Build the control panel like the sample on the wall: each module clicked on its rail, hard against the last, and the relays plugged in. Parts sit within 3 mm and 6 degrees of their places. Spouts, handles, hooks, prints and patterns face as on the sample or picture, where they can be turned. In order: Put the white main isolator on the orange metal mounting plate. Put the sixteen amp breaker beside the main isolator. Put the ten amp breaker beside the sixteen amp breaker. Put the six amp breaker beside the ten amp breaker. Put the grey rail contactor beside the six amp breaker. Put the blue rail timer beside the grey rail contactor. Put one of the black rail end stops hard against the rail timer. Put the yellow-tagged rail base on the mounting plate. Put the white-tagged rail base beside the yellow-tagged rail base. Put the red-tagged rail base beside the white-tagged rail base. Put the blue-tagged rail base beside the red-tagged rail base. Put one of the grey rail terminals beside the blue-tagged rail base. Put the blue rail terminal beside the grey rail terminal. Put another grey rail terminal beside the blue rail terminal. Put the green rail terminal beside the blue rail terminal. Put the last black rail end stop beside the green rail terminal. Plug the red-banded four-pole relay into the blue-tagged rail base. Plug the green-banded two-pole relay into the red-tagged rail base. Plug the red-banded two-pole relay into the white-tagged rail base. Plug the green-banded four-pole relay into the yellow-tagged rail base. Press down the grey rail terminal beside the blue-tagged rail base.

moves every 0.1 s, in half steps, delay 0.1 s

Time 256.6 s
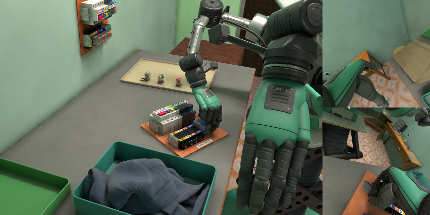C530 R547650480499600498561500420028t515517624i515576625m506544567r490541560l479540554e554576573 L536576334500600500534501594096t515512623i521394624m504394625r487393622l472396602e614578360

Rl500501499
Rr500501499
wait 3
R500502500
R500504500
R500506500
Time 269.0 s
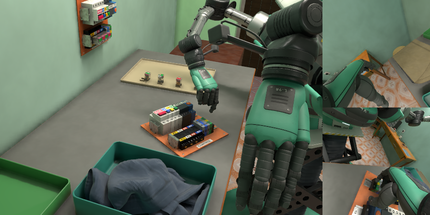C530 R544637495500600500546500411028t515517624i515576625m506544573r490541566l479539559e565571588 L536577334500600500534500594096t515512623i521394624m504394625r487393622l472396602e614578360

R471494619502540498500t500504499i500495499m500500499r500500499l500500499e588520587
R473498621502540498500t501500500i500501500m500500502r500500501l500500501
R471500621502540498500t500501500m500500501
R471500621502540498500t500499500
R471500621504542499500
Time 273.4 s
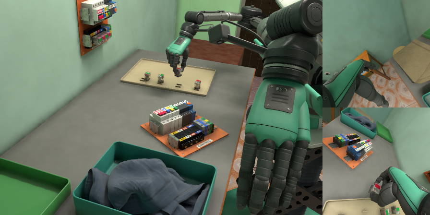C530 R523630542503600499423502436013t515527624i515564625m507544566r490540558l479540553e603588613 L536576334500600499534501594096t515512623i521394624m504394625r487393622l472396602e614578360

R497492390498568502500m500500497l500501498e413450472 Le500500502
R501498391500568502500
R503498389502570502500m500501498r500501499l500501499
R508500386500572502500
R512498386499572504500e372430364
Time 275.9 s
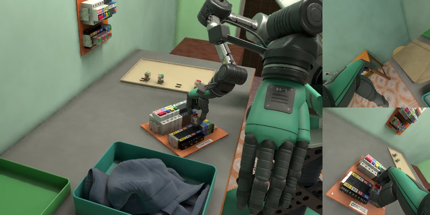C530 R534638469500600501438500578013t515527624i515564625m507545563r490542556l478542551e550566529 L536577334500600500534500594096t515512623i521394624m504394625r487393622l472396602e614578360

R500504500498498502500
R500510500496494501500
R500514502496496501500
R500514502
R500508502
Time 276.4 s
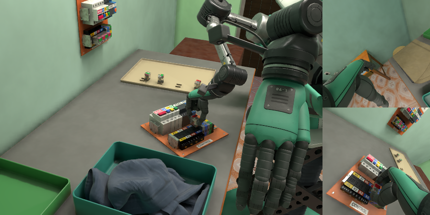C530 R534641470499600498436501577013t515527624i515564625m507545563r490542556l478542551e550567531 L536576334500600500534500594096t515512623i521394624m504394625r487393622l472396602e614578360

R497504504
R500500500
R503500496
R505500493
R505500493
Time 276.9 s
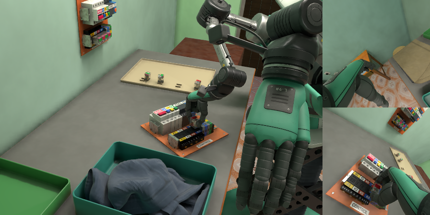C530 R534642470499600498436501577013t515527624i515564625m507545563r490542556l478542551e549567530 L536576334500600500534501594096t515512623i521394624m504394625r487393622l472396602e614578360

R503500496
R498500500t502507498r500501500
R495500503
R495500503
R498500500
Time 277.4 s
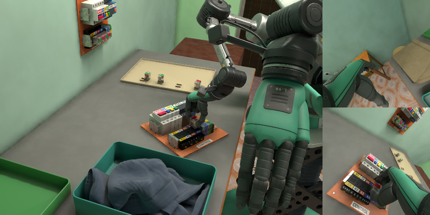C530 R533642470499600498436501577013t516527624i515565625m507545563r490543556l478542551e549567531 L536577334500600500534500594096t515512623i521394624m504394625r487393622l472396602e614578360

R503500496
R505500495
R505500493
R501500496
R498500500
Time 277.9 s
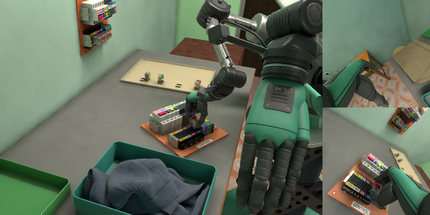C530 R534642469499600498436501577013t516528624i515566625m507545563r490543556l478542551e549567530 L536576334500600499534501594096t515512623i521394624m504394625r487393622l472396602e614578360

R495500503
R495500503
R500500500
R503500496t499508498i501490497
R504502499
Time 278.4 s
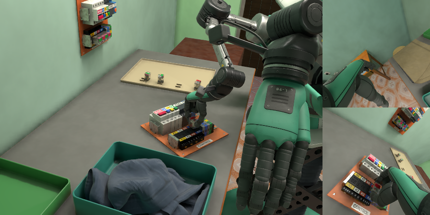C530 R533642469499600498436501577013t516527624i515565625m507545563r490543556l478542551e549568530 L536576334500600500534500594096t515512623i521394624m504394625r487393622l472396602e614578360

R506502501
R506504503
R502506502
hold
hold
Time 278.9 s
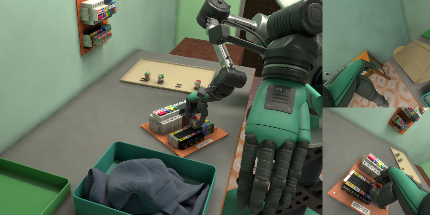C530 R534642469499600498436501577013t515527623i515564625m507545563r490543556l478542551e549568530 L536576334500600500534501594096t515512623i521394624m504394625r487393622l472396602e614578360

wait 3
R502500500
R502494500
R500492502
R500490502
R500492500
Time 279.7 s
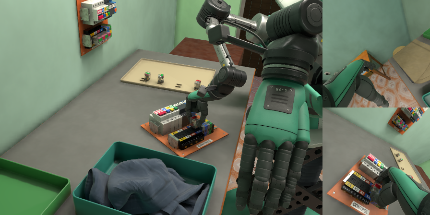C530 R534641469499600498436501577013t515527624i515564625m507545563r490543556l478542551e549567531 L536577334500600500534500594096t515512623i521394624m504394625r487393622l472396602e614578360

hold
R500498500
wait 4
R500500500500502500500
R498502498
R500508498e501500496
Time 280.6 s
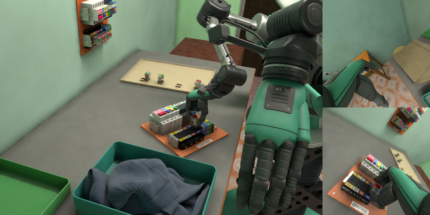C530 R534640469499600498436501577013t515527624i515564625m507545563r490543556l478542551e549567530 L536576334500600500534501594096t515512623i521394624m504394625r487393622l472396602e614578360

R500512500500500502500e501500496
R497506504e500500502
R497502506e499500504
R500502502e500500502
R505502497e501500494
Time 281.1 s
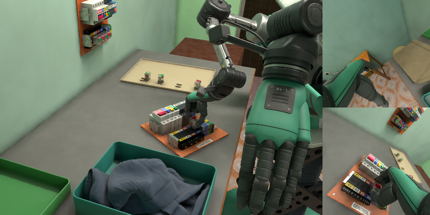C530 R533642469498600498436500577013t514527623i515564625m507545563r490543556l478542551e549567530 L536576334500600500534501594096t515512623i521394624m504394625r487393622l472396602e614578360

R507502495
R507502495
R502502498
R499502504
R497502508
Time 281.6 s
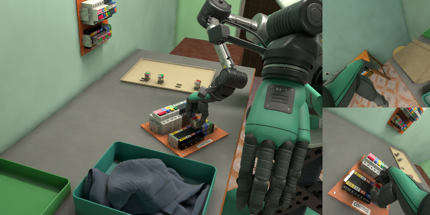C530 R534642469498600498437500577013t514527623i515564625m507545563r490543556l478542551e550567530 L536577334500600500534500594096t515512623i521394624m504394625r487393622l472396602e614578360

R497502508
R499500504t502508499
R504500499i501493498
R507500497t502510498
R505500497
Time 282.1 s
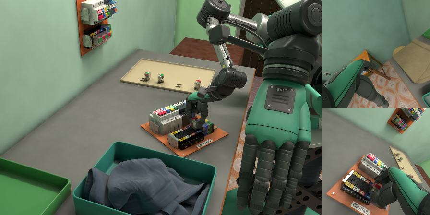C530 R534642469498600498436500577014t515526624i515564625m507545563r490543556l478542551e550567530 L536576334500600500534500594096t515512623i521394624m504394625r487393622l472396602e614578360

R502498500
R499498504
R497498506
R497500508
R501500504
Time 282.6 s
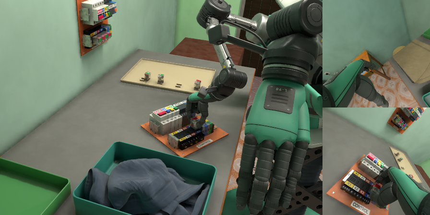C530 R534642470498600498436501577013t516526624i515564625m507545563r490543556l478542551e549567530 L536577334500600500534500594096t515512623i521394624m504394625r487393622l472396602e614578360

R504500501t499509498i501492498
R500500498
R498500498
R498502498
R498504500
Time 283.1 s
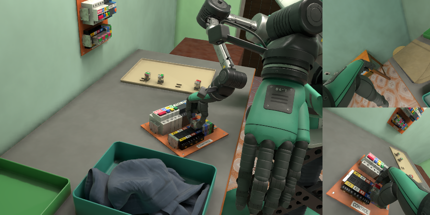C530 R534643469498600498436500577013t515526624i515564625m507545563r490543556l478542551e549568530 L536577334500600500534500594096t515512623i521394624m504394625r487393622l472396602e614578360

R500504500
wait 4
Rt502517495i502485495m500500501r500500501
R500504500t503527491i504475490l501500501
R500506500t504529489i505472488
R500506500t504529489r500500499
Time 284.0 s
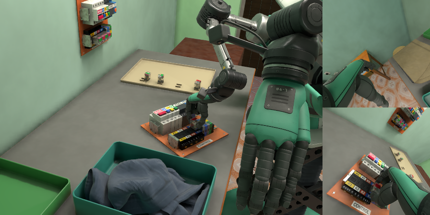C530 R534643469498600498436500577012t514528623i515563625m507545563r490543557l478542552e549568530 L536576334500600500534501594096t515512623i521394624m504394625r487393622l472396602e614578360

R500510502m500500499l500500499
R500514502
R498520500t503528490
R498526500
R498530502i504471487
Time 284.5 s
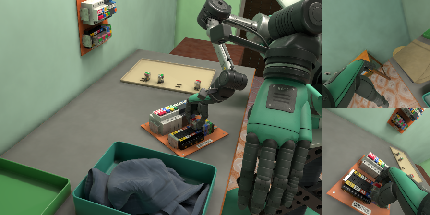C530 R534644469497600498437500577011t515528623i517564625m507545563r490543556l478542551e549568529 L537576334500600500534501594096t515512623i521394624m504394625r487393622l472396602e614578360

R498534502
R498534502
hold
hold
R500520500t503526492i504475491
R500516500t503519495i503482494
